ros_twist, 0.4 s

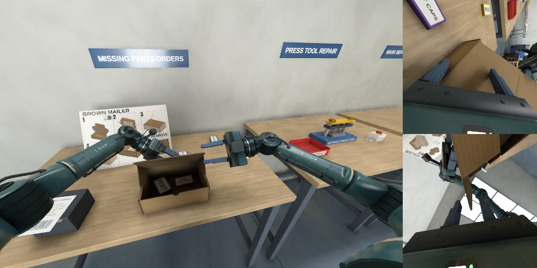R 454 -118 222, 12 99 -12, -71 0 -70, 40. L 584 -11 111, -16 -78 -60, -57 -42 70, 93. Base. Camera 117 -22 489, 85 -21 -48, -24 -97 0

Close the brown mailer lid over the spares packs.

right_twist: {linear: {x: -0.002, y: 0.060, z: 0.001}, angular: {x: 0.00, y: 0.00, z: 0.00}}
right_gripper: {position: 0.040}
left_twist: {linear: {x: 0.000, y: 0.000, z: 0.000}, angular: {x: 0.00, y: 0.00, z: 0.00}}
left_gripper: {position: 0.093}
cmd_vel: {linear: {x: 0.000, y: 0.000}, angular: {z: 0.000}}
